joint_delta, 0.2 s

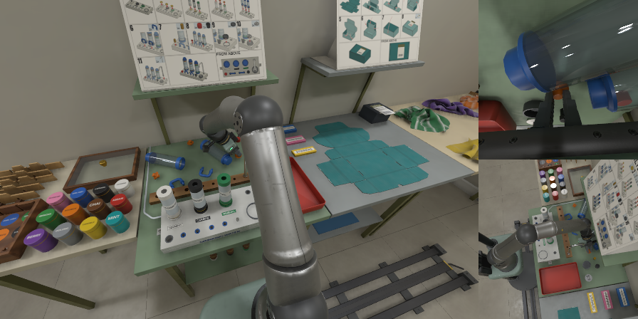R joints 2 40 13 88 -48 62 -65, 637 -48 33, 10 -54 -84, 98 18 0, 12. Torso joints 447. Base. Camera 12 127 603, 70 -20 -69, -28 -96 0

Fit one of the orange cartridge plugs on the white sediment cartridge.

R501486503499507512490494 B500500500
